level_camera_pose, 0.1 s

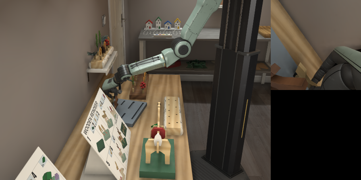R -156 770 1640, 16 87 47, -95 0 32, 0, tips 19 43 148, 22 66 150, 8 52 82, -13 48 73. Base. Camera 834, -1 41 91, 100 2 0
R461692660516587547405500532000t500500500i500500500m500500500r500500500 B500500500

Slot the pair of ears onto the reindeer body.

R461688660516587547405500532000t501509497i502490496m500500497r500501497
